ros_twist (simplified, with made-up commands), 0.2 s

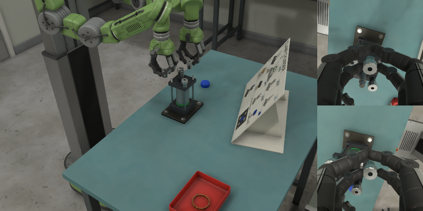R 527 -67 218, 0 -1 -100, -97 -24 0, 0, tips 19 -8 143, 18 4 141, -18 18 146, -18 -18 146. L 570 71 221, 0 0 -100, 97 24 0, 0, tips 18 9 142, 18 -4 141, -18 -18 146, -18 18 146. Base. Camera 1224 -984 935, -49 62 -61, 81 59 -5

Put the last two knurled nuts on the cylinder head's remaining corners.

right_twist: {linear: {x: 0.063, y: 0.073, z: -0.028}, angular: {x: 0.00, y: 0.00, z: 0.00}}
right_gripper: {position: 0.000}
right_thumb: {thumb_x: 0.000, thumb_y: 0.000, thumb_z: 0.000}
right_index: {index_x: 0.000, index_y: 0.000, index_z: 0.000}
right_middle: {middle_x: 0.000, middle_y: 0.000, middle_z: 0.000}
right_ring: {ring_x: 0.000, ring_y: 0.000, ring_z: 0.000}
left_twist: {linear: {x: 0.103, y: -0.066, z: -0.033}, angular: {x: 0.00, y: 0.00, z: 0.00}}
left_gripper: {position: 0.000}
left_thumb: {thumb_x: 0.000, thumb_y: 0.000, thumb_z: 0.000}
left_index: {index_x: 0.000, index_y: 0.000, index_z: 0.000}
left_middle: {middle_x: 0.000, middle_y: 0.000, middle_z: 0.000}
left_ring: {ring_x: 0.000, ring_y: 0.000, ring_z: 0.000}
cmd_vel: {linear: {x: 0.000, y: 0.000}, angular: {z: 0.00}}
